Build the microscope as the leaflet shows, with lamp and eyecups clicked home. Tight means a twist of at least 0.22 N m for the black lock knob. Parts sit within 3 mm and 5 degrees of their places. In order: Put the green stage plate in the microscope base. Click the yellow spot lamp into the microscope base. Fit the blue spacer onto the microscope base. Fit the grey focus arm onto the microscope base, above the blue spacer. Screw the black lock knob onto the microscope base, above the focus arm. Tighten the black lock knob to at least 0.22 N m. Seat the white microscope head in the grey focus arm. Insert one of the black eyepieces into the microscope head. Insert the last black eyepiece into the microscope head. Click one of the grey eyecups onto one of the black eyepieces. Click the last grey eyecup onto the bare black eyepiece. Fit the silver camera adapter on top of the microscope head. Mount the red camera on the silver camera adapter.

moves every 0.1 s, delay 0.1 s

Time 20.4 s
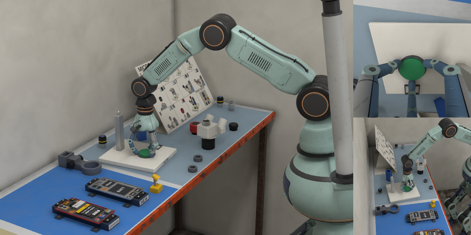C522 R472724729500600500441500581057t500464647i531518646m467519646e534607701

Rt500492500i506503500m494504500
Ri505503500m496502500
hold
hold
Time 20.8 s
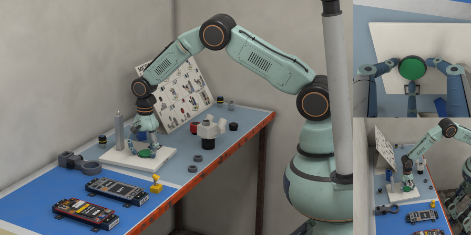C522 R472724729500600500441500581069t500457647i537521646m463521646e534607701

hold
R500491499t500505500i496498500m504498500
R501483497501500502500
R504478487502500507500t500505500i496498500m504498500
R507476475502500510500t500506500i496498500m504498500
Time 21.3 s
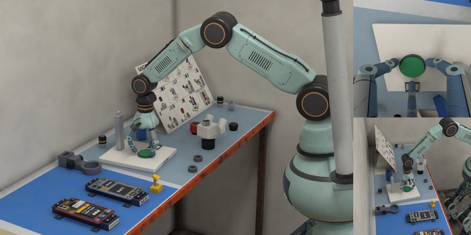C522 R472719728497600501442498581062t500461647i534520646m466519646e537600698

R509477462502500509500t500504500i496498500m504498500
R510481453501500508500i498498500
R510485448501500505500t500506498i493496498m507496498
R510488448500500502500t500501500i499499500m501499500
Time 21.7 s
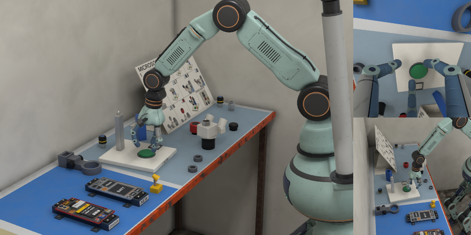C522 R476710710484599504443488581053t500466647i530517646m470517646e546586687

R510491447t500499500
R509494448499500498500
R508497447498500495500
R507500450498500492500
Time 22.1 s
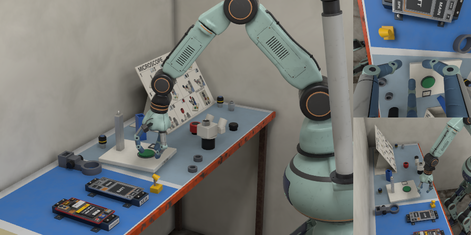C522 R480706687485599504442488581051t500466646i529517646m471516646e549581677

R506503457498500491500
R504506468497500491500
R502507482498500493500
R500506494499500496500
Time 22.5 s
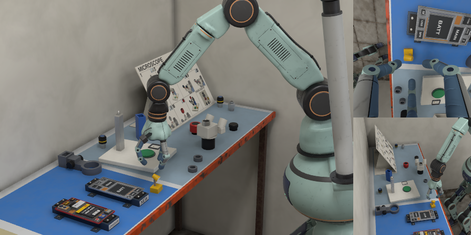C522 R483708670497600501442498581051t500466646i529517646m471516646e546584672

R500504499499500498500
R500503500499500499500
hold
hold
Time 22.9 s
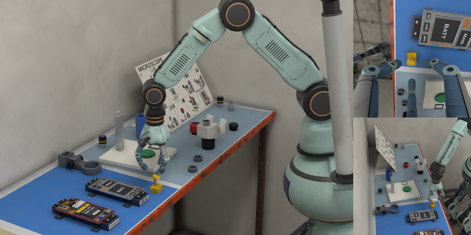C522 R483710669500600500442500581051t500466646i529517646m470516646e544585672

hold
R500506500
R500513499500499500500
R500520499
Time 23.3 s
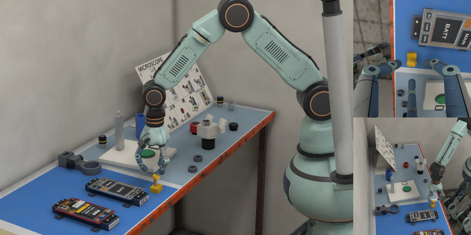C522 R483712669500600500441500581051t500466646i529517646m470516646e543587672

R500525500
R500527500
R500526500
R500520500
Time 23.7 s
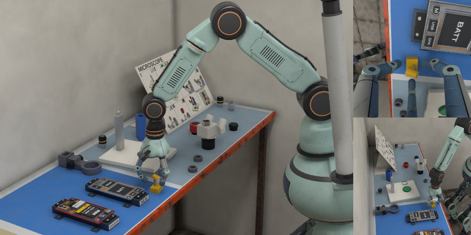C522 R483723669500600500441500581051t500466646i529517646m470516646e537593671

R500514500
R500507500
hold
hold
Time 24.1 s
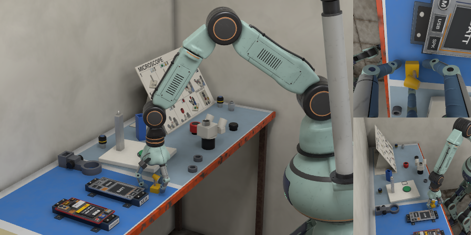C522 R483727669500600500441500581051t500466646i529517646m470516646e535595671

Rt500505500i496498500m504498500
hold
Rt500505500m504498500
Rt500505500i496498500m504498500
Rt500504500m504498500
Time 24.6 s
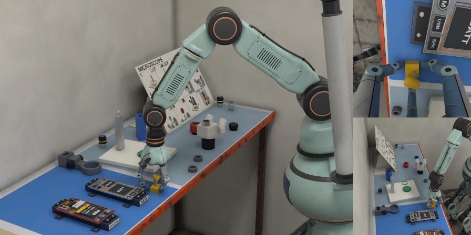C522 R483727669500600500441500581041t500472646i525515646m475514646e535595671

Rt500505500i497498500m504498500
Rt500504500i496498500m504498500
Rt500505500m504498500
Rt500503498i496497498m504497498
Rt500508496i489493495m512493495
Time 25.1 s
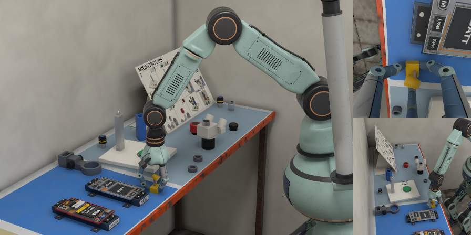C522 R483727669500600500441500581033t500476646i522513646m479512647e535595671

Rt500514494i482489491m518490491
Rt500514494i482489491m518490491
Rt500514494m516491492
Rm515491492
hold
Ri484489491
hold
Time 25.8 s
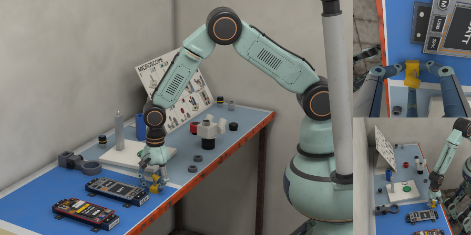C522 R483727669500600500441500581030t500477646i520513646m481511646e535595671

R500499500
R500495500500501500500
R500491500500502500500
R500491501500506500500
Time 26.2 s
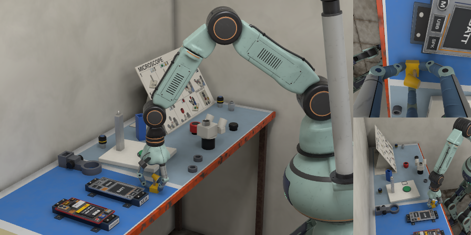C522 R483726669500600500442500581030t500477646i520512646m481511646e536594672

R500493502500510500500
R499494505500514500500
R499494508500517500500
R499494512500517500500i485488492
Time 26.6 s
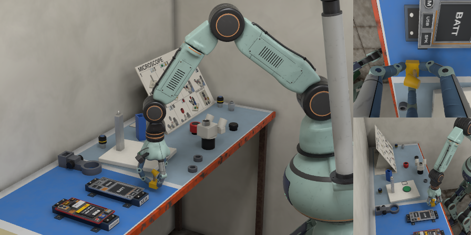C522 R482723671500600500457500590030t500477646i520512646m481511646e538592673

R499494516500517501500
R499494520500517501500
R499494523500518500500
R498494527500518500500
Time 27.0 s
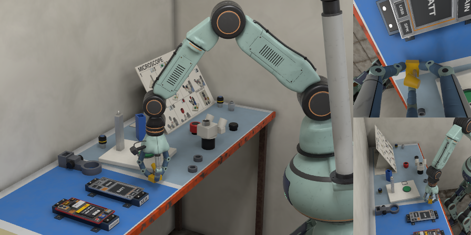C522 R482720678499600500482500598029t500477646i521512646m481511645e539591677

R498495530500517500500
R498495534500517501500
R498495536500517501500
R498494539500518500500
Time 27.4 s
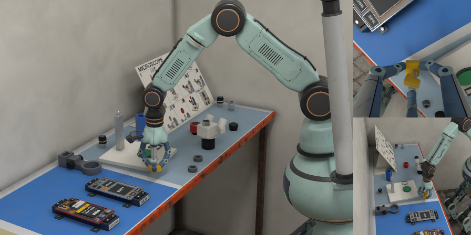C522 R481718692498600500509500600029t500477646i521512646m481511645e540591683

R498494540500518500500
R499495543500518500500
R499495543500517500500
R498495544500517501500
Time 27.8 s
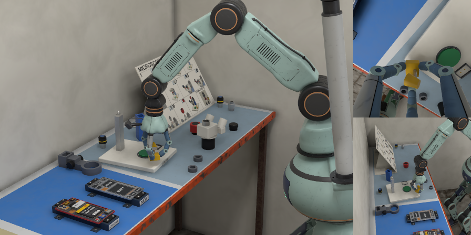C522 R481715710499600500536501593029t500477646i521512646m481511645e541592691

R499496544500517500500i485487492m514490493
R499497543500517500500
R499498543500518500500
R500500540500518500500
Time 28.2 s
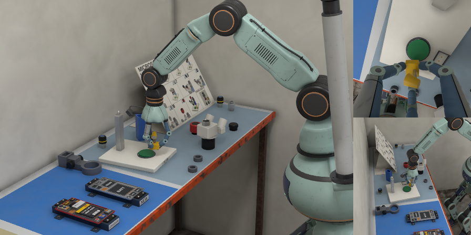C522 R480714730498600500559501581029t500477646i521512646m481511645e541596700

R500502535500517500500
R500506526500515500500
R499508516500512501500
R500508508500508500500
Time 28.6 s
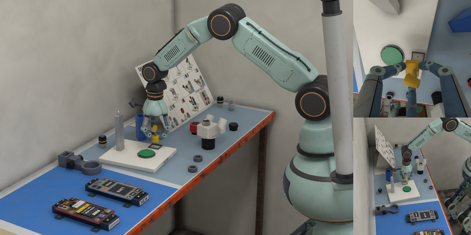C522 R480715743498600499577502564029t500477646i521511646m481511645e540601707

R500506503
R500505500501501500500
R500503500
R500501500500501500500
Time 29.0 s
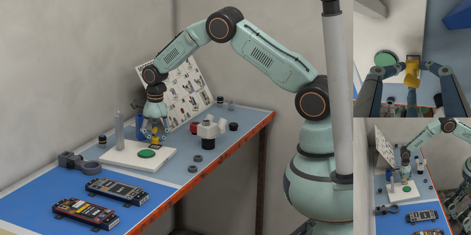C522 R480718745498600500581501559029t500477646i521511646m481511645e539602707

hold
R500500500
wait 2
R500501500500500501500t501515493i485487491m513490493
R501503501499501501500
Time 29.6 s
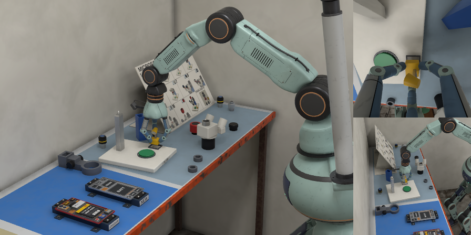C522 R480718745498600500581502559029t500477646i521511646m481511645e539602708

R501505502499502501500
R500505502500501501500
R500505501
R500505500
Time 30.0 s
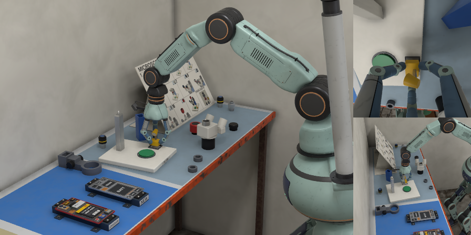C522 R480720745497600499582503557030t500477646i521511646m481510645e539603708

R500505500
R500505500t501515493m512491493
R500505500
hold
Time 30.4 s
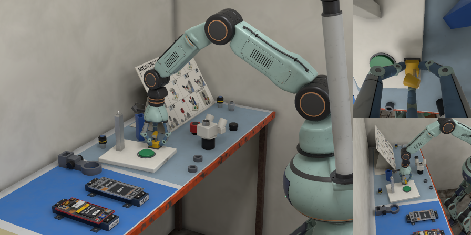C522 R480722745496600499582503557029t500477646i521511645m481510645e539605709

hold
R500505500t501519491i481485489m516489492
R500508500t501528484i471479478m527483482
R501510500t501530482i468478475m530481479
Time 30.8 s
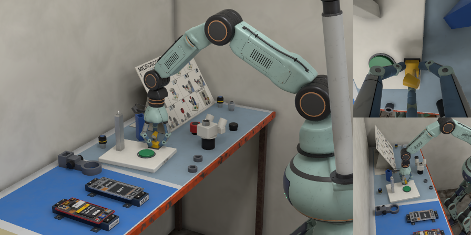C522 R480723745496600500582503557029t500477646i521511645m481510645e538605709

R500511500t501530482
R500511500t500529484i466481476m532482476
hold
R500511500
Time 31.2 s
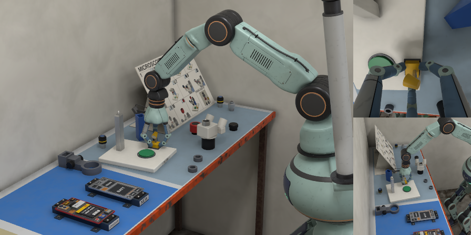C522 R480724745496600500582503557026t500478645i519513644m483509643e538605709

hold
R500509501
R500505501
R500502500500500500500
R500500500
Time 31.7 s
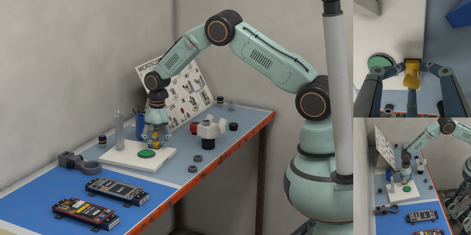C522 R480723745496600500582503558026t500478645i518513644m484509643e539605709

R501498500
hold
Rm529483478
hold
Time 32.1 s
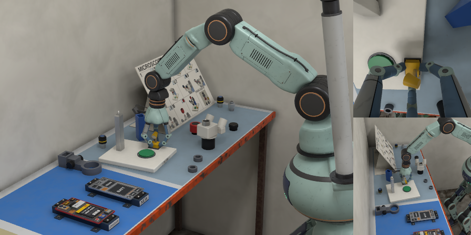C522 R480723745496600500582504558026t500478645i518513644m484509643e539604709

hold
R500499500t500515493i482488490m516491491
R500500500t500499500i499500500m501500500
Rt500498500i502501500m498501500
Rt500496500i503502500m497502500
Rt500493500i507503500m492505501
Rt500491501i510503501m489506502
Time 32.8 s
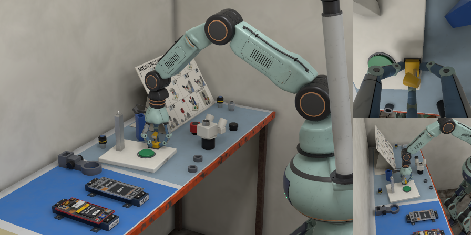C522 R480723745496600500582504558033t500474645i521515645m481511644e539604709

Rt500494501i507502501m492505502
R500499500m495503502
R500492500i501500501
R500483500t500499500
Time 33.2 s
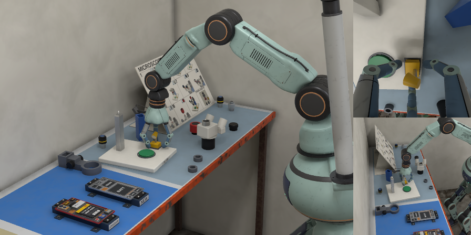C522 R480723745496600500582503558050t500467646i529517646m472516646e539604708

R501475500
R501469500500500501500t500494500i505503500m494503500
R505466497503500505500t500492500i507504500m492504500
R510466493506500509500i506503500
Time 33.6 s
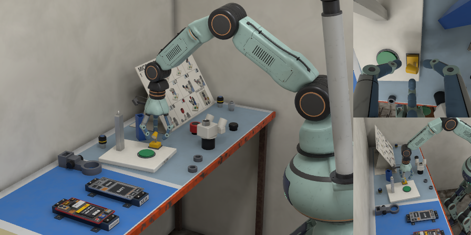C522 R481711745494600500582505558057t500463646i532519647m469518647e545595705

R516469490506500510500
R520476489506500509500m499501500
R516483492505500507500
R510489495503500504500
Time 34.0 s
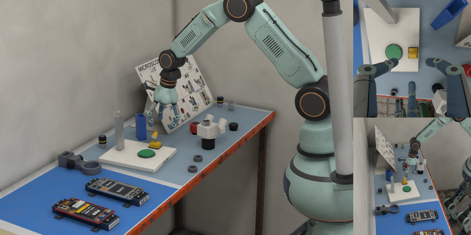C522 R487698741479597510580511558067t500458646i536521647m464521646e556580697

R505494498501500502500
hold
hold
hold
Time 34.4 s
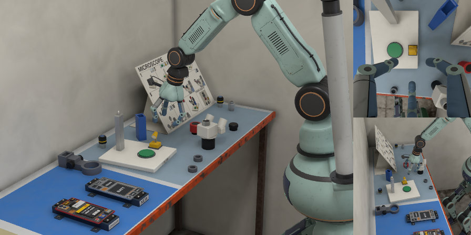C522 R489696740476596512580512559067t500458646i536521647m464521646e558578696

B504499498
B515496491
B529491482
B542487474
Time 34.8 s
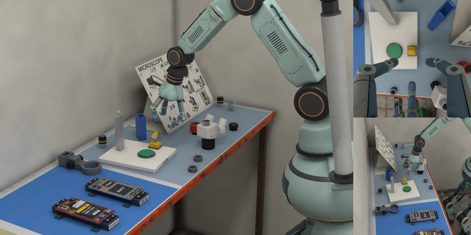C522 R488696744476596512581513557067t500458646i536521647m464521646e553578700

B549484469
B551484468
B547485470
B540488475
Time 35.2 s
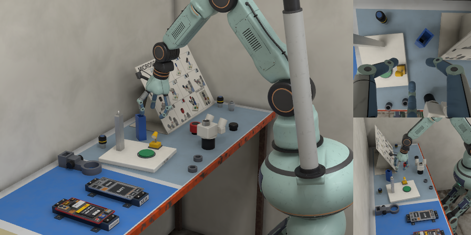C522 R474696765478597514586512549067t500458646i536521647m464521646e536578716

B526492484
B511497493
hold
hold
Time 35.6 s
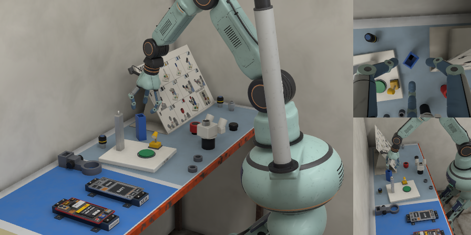C522 R469697776479597515588512546067t500458646i536521647m464521646e530578721

hold
hold
hold
hold
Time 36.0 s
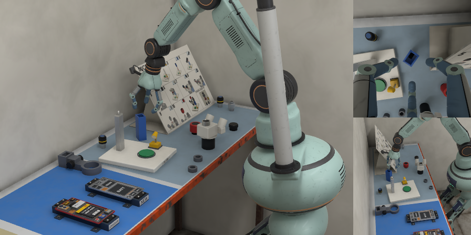C522 R469696775479597515588512546067t500458646i536521647m464521646e531578721

R499498500501498500500t500504500i496498500m504498500
R496496501502495499500t500505500
R493499503501491497500i496498500m504498500
R490503504500487495500t500504499i494497499m506497499
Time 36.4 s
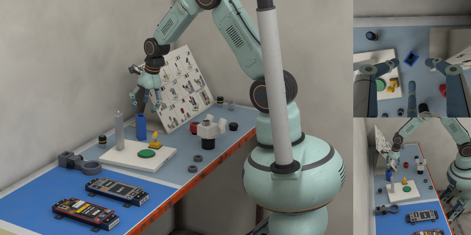C522 R468695775479597516586510551060t500462646i533519647m467519647e530579721

R489503506498486492500t500513496i483490494m517490494
R491503506497486491500t500505499i494496498m506496498
R493503506496487490500t500497502i505502502m495502502
R495503505495488490500
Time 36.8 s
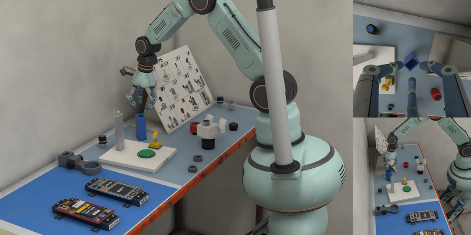C522 R464697777488599509574503567039t500470645i523513644m477513644e524585726

R497504503495489492500m494504502
R498505502496491494500
R500504501498495496500i501501500
R500504500499498499500
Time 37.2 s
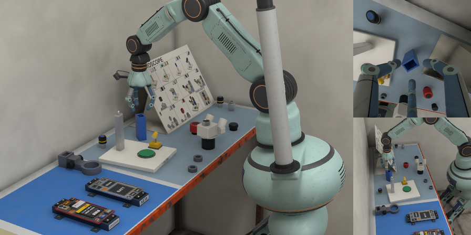C522 R463699779499600501563500578055t500465647i531517647m469518647e520591729

R500502500499499500500
R500502500
hold
R500501500
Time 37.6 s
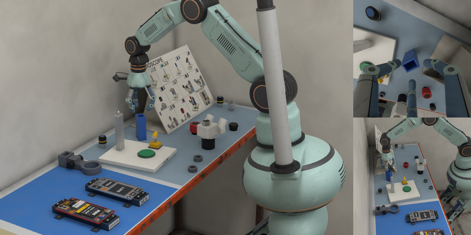C522 R463700779500600500562500578055t500465647i531518647m469518647e520592730

hold
hold
R500507500500499499500
R501515500
R501522500500499500500
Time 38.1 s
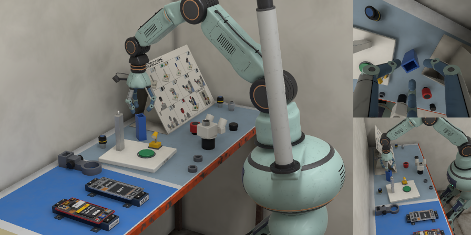C522 R464702779500600500562500579055t500465647i531518647m469518647e519593730

R501525500501499500500
R501523500
R500517500500500500500
R500508500
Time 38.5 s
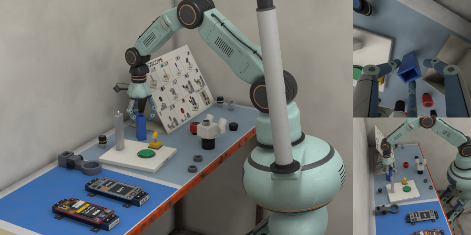C522 R464712779501600500561499579055t500465647i531518647m469518647e516598732

hold
hold
Rt500506500i495497500m504497500
hold
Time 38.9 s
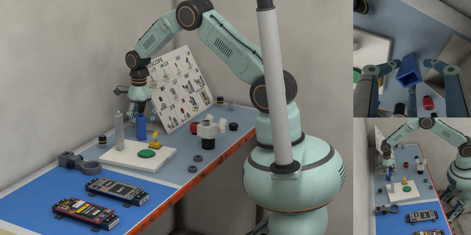C522 R464713779501600500561499579053t500466647i530517647m470518647e516598733

Rt500506500i495497500m504497500
Rt500506500i495497500m504498500
Rt500506500i495497500m505498500
Rt500506500i495497500m505498500
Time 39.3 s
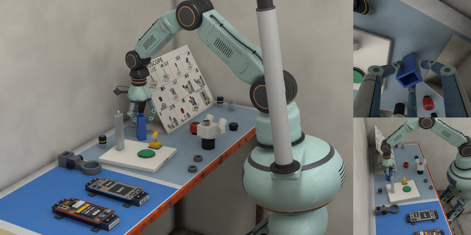C522 R464713779501600500561499579039t500474647i524514647m475514647e516598733

Rt500506500i495497500m504497500
Rt500501500i495497500m500499500
Rt500500499i495497500
Rt500503499i498499499m502498499
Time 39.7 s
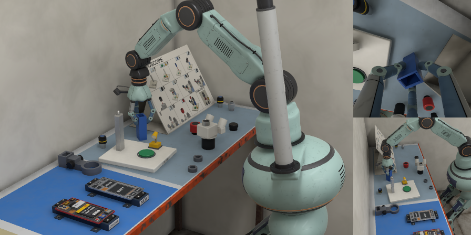C522 R464713779501600500561499579033t500476647i519511647m476514647e516598733

Rt500509497i494497497m509495497
Rt500514495i489494494m515492494
Rt500514495i487492493m517490493
Ri487492493
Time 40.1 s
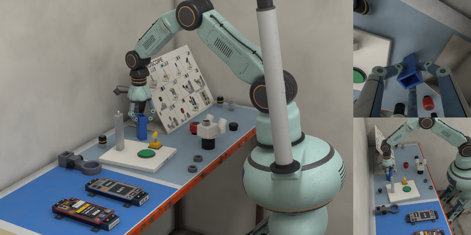C522 R464713779501600500561499579029t500479647i518510646m478515647e516598733

Rt500512495m515488492
hold
Ri487493493
R499496500
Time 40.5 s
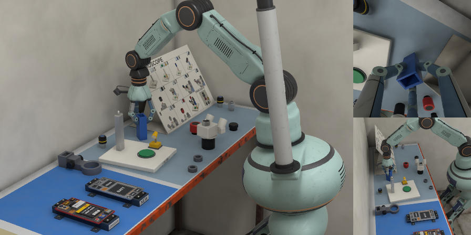C522 R464713779501600500561499579029t500479647i518510646m478514647e516598733

R499487500500502500500
R497474498500506500500
R494463496499511500500
R490456492499514500500
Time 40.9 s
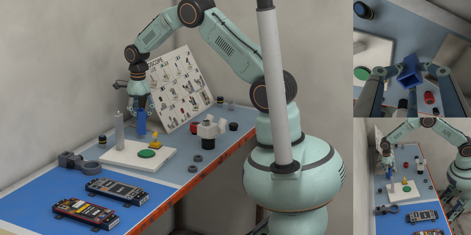C522 R462703778500600500568500573029t500479647i517510646m478514647e518594730

R487454487499516499500t500514494i485492493m517487491
R486455482499517499500
R486457477499518500500
R486459473500517500500i486492493
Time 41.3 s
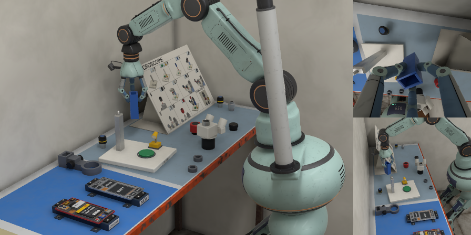C522 R457683770501600499584500554028t500479647i517510646m478514647e521587723

R486461470500517500500
R487464467499517500500
R487467463499517500500
R488475463499516500500
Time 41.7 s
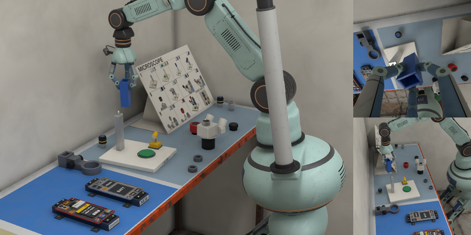C522 R451667756500600499595500530028t500479647i517510646m478514647e523581715

R490483464499516500500
R493494472499513500500
R495505482499510500500
R498512491499507500500
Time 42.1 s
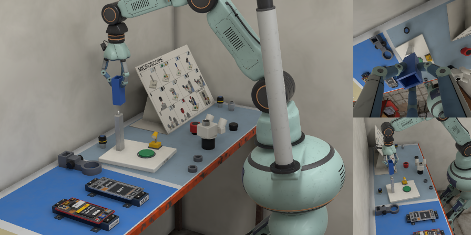C522 R447664744500600498599500510028t500479647i517510646m478514647e524579710

R500514496
R500511500
R500506501i486493493m516486491
hold
